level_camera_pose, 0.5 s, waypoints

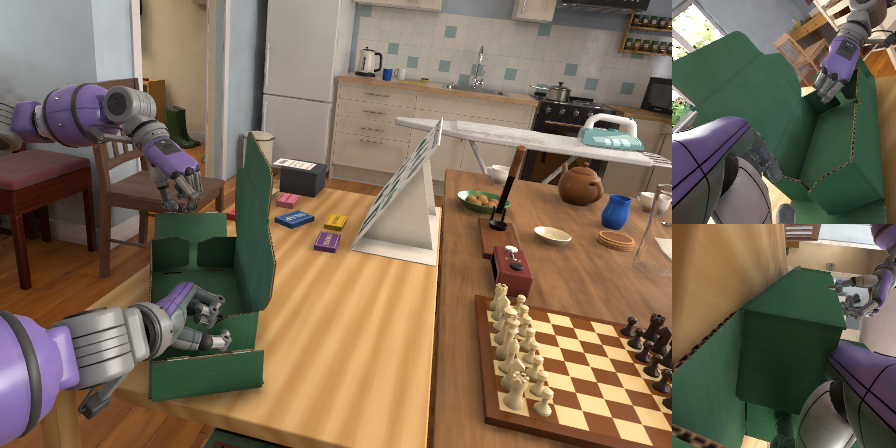R -107 408 585, 79 46 41, -39 -15 91, 0, tips 18 38 107, 19 52 108, 7 45 63, -11 43 56. L -246 334 825, 24 97 -5, -77 22 60, 12, tips 16 -28 107, 17 -67 107, 6 -43 70, -10 -40 62. Base. Camera 1230, 4 36 93, 99 -11 0
R473602396579546541461485591000t500500500i500500500m500500500r500500500 L439583456524597495423522560012t500500500i500500500m500500500r500500500 B500500500

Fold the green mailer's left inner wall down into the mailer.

R473604397580543541461486591000t502511494i502491495m500500501 L438580462519598491413521545011t501499500i500501500m500499504r500500503
